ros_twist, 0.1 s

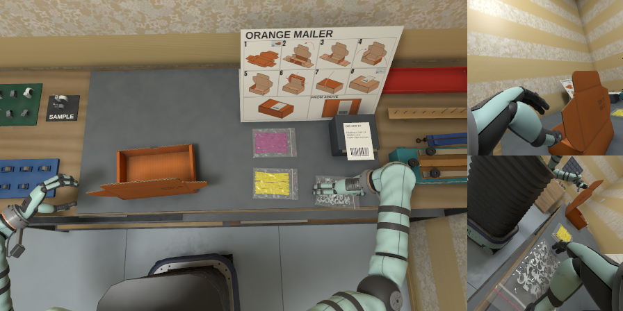R 367 -521 815, 0 -1 -100, 14 99 -1, 81, tips 13 -31 89, 18 110 89, 3 111 91. L 399 192 976, 14 -80 -58, -79 27 -55, 42, tips 13 -12 104, 18 -66 105, 3 -67 105. Base. Camera 222 -198 1808, 28 -2 -96, -9 -100 0

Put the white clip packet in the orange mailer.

right_twist: {linear: {x: -0.003, y: 0.000, z: -0.028}, angular: {x: 0.00, y: 0.00, z: 0.00}}
right_gripper: {position: 0.081}
right_thumb: {thumb_x: 0.000, thumb_y: 0.000, thumb_z: 0.000}
right_index: {index_x: 0.000, index_y: 0.000, index_z: 0.000}
right_middle: {middle_x: 0.000, middle_y: 0.000, middle_z: 0.000}
left_twist: {linear: {x: 0.000, y: 0.000, z: 0.000}, angular: {x: 0.00, y: 0.00, z: 0.00}}
left_gripper: {position: 0.042}
left_thumb: {thumb_x: 0.000, thumb_y: 0.000, thumb_z: 0.000}
left_index: {index_x: 0.000, index_y: 0.000, index_z: 0.000}
left_middle: {middle_x: 0.000, middle_y: 0.000, middle_z: 0.000}
cmd_vel: {linear: {x: 0.000, y: 0.000}, angular: {z: 0.00}}
